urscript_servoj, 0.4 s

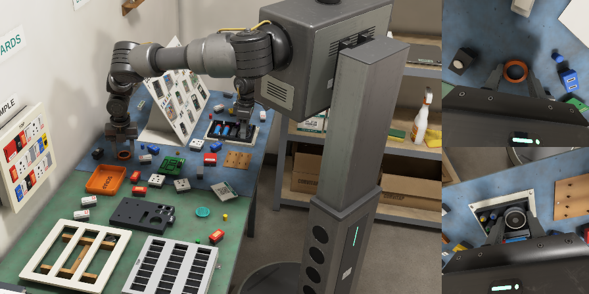R joints 72 5 -114 97 -66 -21 146, 388 -53 38, 0 0 -100, -59 81 0, 46. L joints 77 26 -127 57 -47 11 95, 587 356 15, 0 0 -100, -56 -83 0, 49. Torso joints 883. Base. Camera -729 1071 1045, 61 -55 -56, -66 -75 2
servoj([1.2494, 0.0869, -1.9918, 1.6923, -1.1604, -0.3736, 2.5417]) # right
rq_move(148) # right
servoj([1.3419, 0.4542, -2.2242, 0.9934, -0.8119, 0.1955, 1.6617]) # left
rq_move(142) # left
set_torso([0.883])
set_base([0.000, 0.000, 0.0000])

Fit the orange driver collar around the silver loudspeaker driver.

servoj([1.2889, 0.0997, -1.9665, 1.7603, -1.2047, -0.3579, 2.5927]) # right
servoj([1.3942, 0.4873, -2.2154, 1.0853, -0.8438, 0.1688, 1.6578]) # left
rq_move(165) # left
